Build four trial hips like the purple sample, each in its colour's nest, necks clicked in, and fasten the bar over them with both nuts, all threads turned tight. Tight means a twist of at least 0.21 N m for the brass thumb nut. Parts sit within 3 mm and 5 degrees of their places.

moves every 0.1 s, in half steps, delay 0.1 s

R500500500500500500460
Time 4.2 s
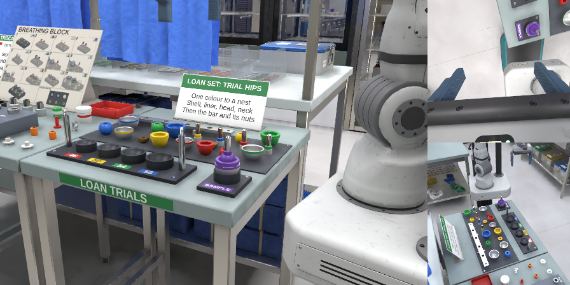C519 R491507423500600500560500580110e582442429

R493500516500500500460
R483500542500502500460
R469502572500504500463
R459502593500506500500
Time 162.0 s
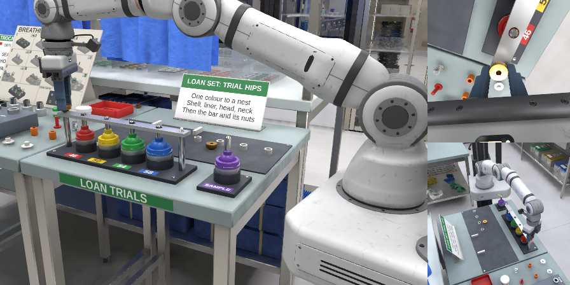C519 R407562501500600500492500400027e493503465

hold
hold
R500498500500500500500
hold
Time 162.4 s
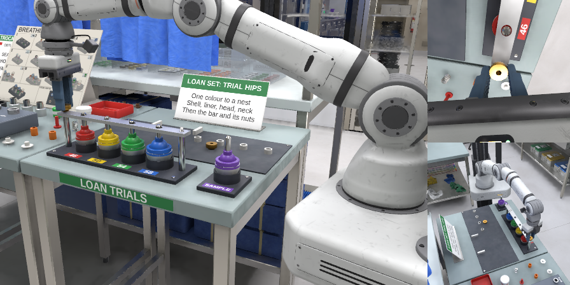C519 R407562501500600500482500402027e493503465

hold
hold
R500498500500500500510
R500498500500500500509
hold
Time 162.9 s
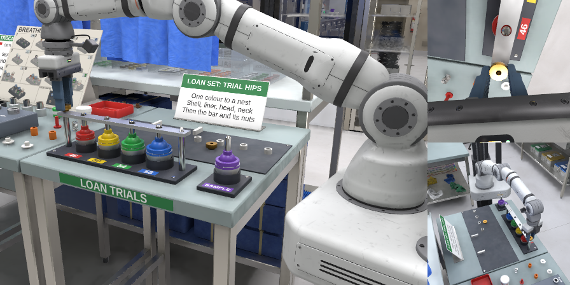C519 R407562501500600500482500402029e493504465

R501500499
R501500499500494500500
R501500499500460500500
R500500500500420500500
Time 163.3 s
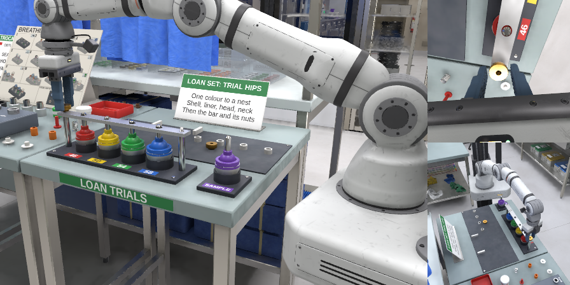C519 R408562501500600500486500401036e493503465

R500500500500398500500
R501500501500392500500
R501500501500390500500
R500498500500390500500
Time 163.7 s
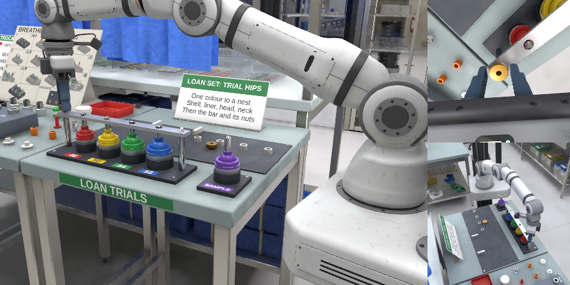C519 R408563501500600500555500417036e493503465

R500498500501392499500
R501500499501392499500
R501500499500392500500
R500500500500390500500
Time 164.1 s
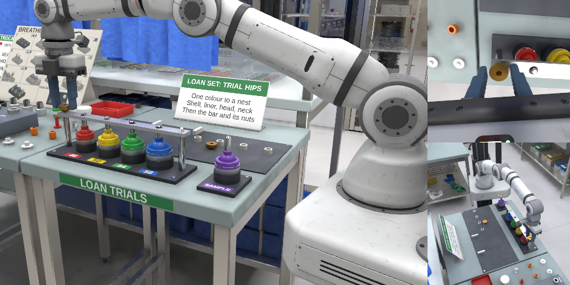C519 R408563501500600500598500480036e493503465

R500498500500390500500
R500500500500392500500
R500498500500392500500
R500498500501392499500
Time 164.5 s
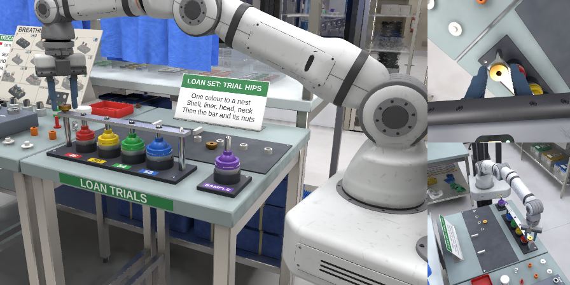C519 R408563501500600500583500555036e493503465

R501500499501390499500
R501500499500390500500
R500498500500392500500
R500498500501392499500
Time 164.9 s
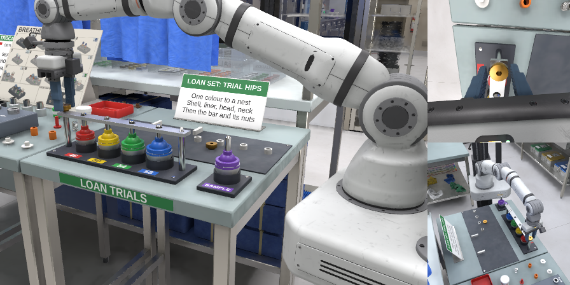C519 R408562501500600500520500598036e493503465

R500500500501390499500
R500500500500390500500
R501500501500392500500
R500500500500392500500
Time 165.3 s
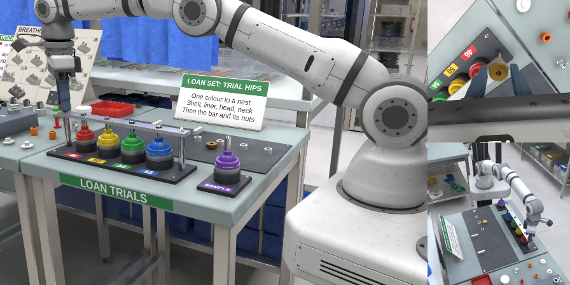C519 R407562501500600500444500583036e493503465

R501498499501392499500
R500500500501392499500
R500500500500390500500
R500500500500390500500
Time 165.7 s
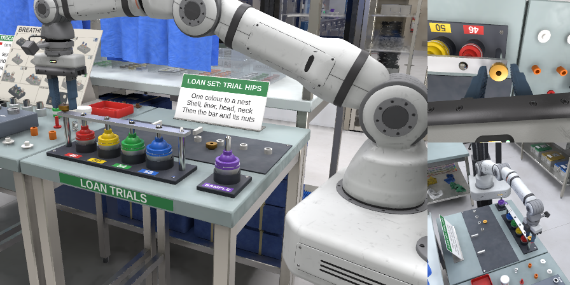C519 R407562501500600500402500520036e493503465

R501498499500392500500
R501498499500396500500
R500500500500430500500
R500500500500472500500
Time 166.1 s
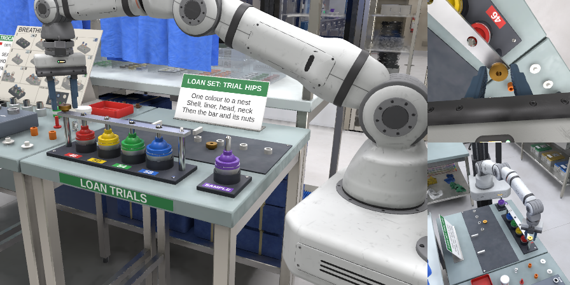C519 R408562501500600500415500448036e493503465

hold
R500498500500500500487
hold
hold
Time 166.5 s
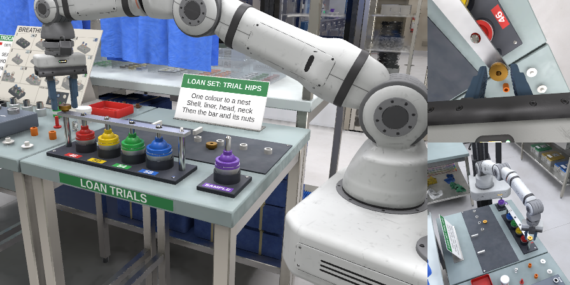C519 R408562501500600500418500443036e493503465

hold
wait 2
R500500500500504500494
R500500500500540500500
R500500500500580500500
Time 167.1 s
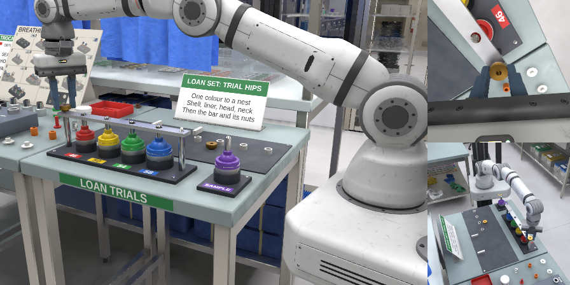C519 R408562501500600500417500444027e493503465

R500500500500604500500
R500500500500608500500
R500500500500608500500
R500500500500610500500
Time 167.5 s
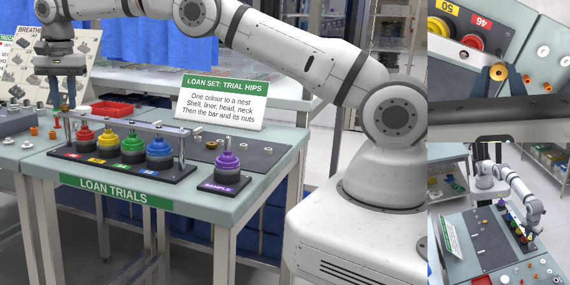C519 R408562501500600500400500507027e493504465

R500500500501610501500
R500500500501610501500
R500500500499608501500
R500500500499608501500
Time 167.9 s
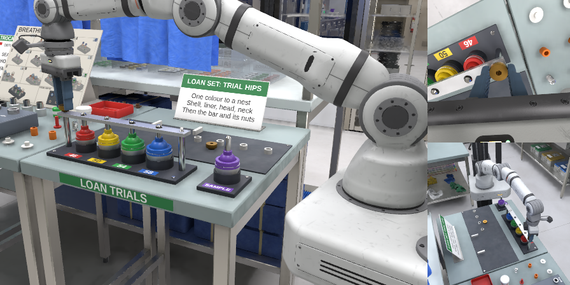C519 R408562501500600500434500576027e493503465

R500500500501610501500
R500500500501610501500
R500500500500608500500
R500500500500608500500
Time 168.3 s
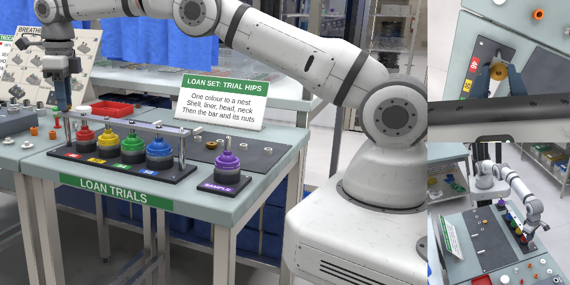C519 R408562501500600500507500600027e493503465

R500500500501610501500
R500500500501610501500
R500500500499610501500
R500500500499608501500
